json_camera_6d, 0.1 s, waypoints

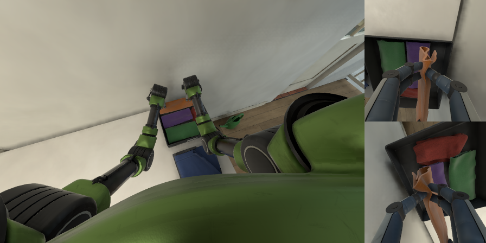R 42 -180 908, 0 44 90, 9 90 -43, 0, tips 0 -5 145, 12 13 146, -12 12 146. L -143 -120 879, 0 44 90, -30 -86 42, 2, tips 0 7 144, 12 -11 146, -12 -13 146. Base. Camera 955, 0 -44 -90
{"right": {"position": [0.042, -0.180, 0.908], "rotation": [0.995, -0.087, 0.038, 0.095, 0.896, -0.434], "gripper": 0.000, "thumb": [0.000, -0.005, 0.145], "index": [0.012, 0.013, 0.146], "middle": [-0.012, 0.012, 0.146]}, "left": {"position": [-0.143, -0.120, 0.879], "rotation": [-0.954, 0.269, -0.130, -0.299, -0.858, 0.417], "gripper": 0.002, "thumb": [0.000, 0.007, 0.144], "index": [0.012, -0.011, 0.146], "middle": [-0.012, -0.013, 0.146]}, "base": [0.000, 0.000, 0.000]}

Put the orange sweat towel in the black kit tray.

{"right": {"position": [0.035, -0.181, 0.928], "rotation": [0.995, -0.093, 0.038, 0.100, 0.898, -0.429], "gripper": 0.000, "thumb": [0.000, 0.017, 0.132], "index": [0.012, -0.005, 0.139], "middle": [-0.012, -0.006, 0.138]}, "left": {"position": [-0.150, -0.122, 0.900], "rotation": [-0.954, 0.271, -0.130, -0.300, -0.857, 0.419], "gripper": 0.000, "thumb": [0.000, -0.013, 0.132], "index": [0.012, 0.005, 0.139], "middle": [-0.012, 0.005, 0.138]}, "base": [0.000, -0.001, 0.000]}
